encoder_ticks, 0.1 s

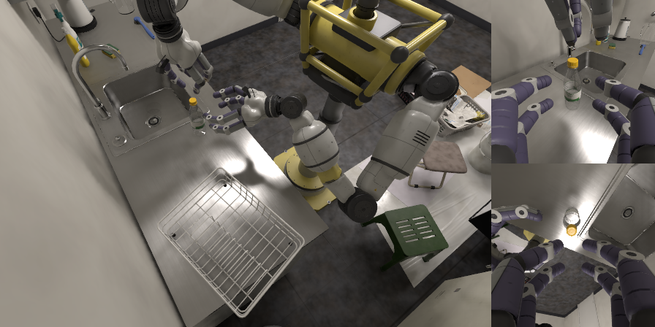R joints 120 33 -101 84 121 -110 119, 664 -297 295, -21 -9 -97, 38 -93 0, 40, tips 29 -33 234, 29 33 234, -29 33 234, -29 -32 234. L joints 52 13 -56 124 -150 67 -60, 633 -203 180, 53 -77 -36, -83 -56 -1, 94, tips 29 60 234, 29 -60 235, -29 -60 235, -29 59 235. Torso joints 613. Camera 1032 468 1024, -33 -40 -86, -76 64 0
3415,2422,897,3001,3421,798,3407,40,29,-33,234,29,33,234,-29,33,234,-29,-32,234,2642,2199,1410,3457,345,2809,1367,94,29,60,234,29,-60,235,-29,-60,235,-29,59,235,613

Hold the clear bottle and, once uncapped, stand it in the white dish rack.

3426,2421,875,3005,3431,814,3402,39,29,-33,234,29,32,234,-29,32,234,-29,-33,234,2643,2178,1398,3416,335,2788,1359,84,29,55,234,29,-55,235,-29,-55,235,-29,54,235,613
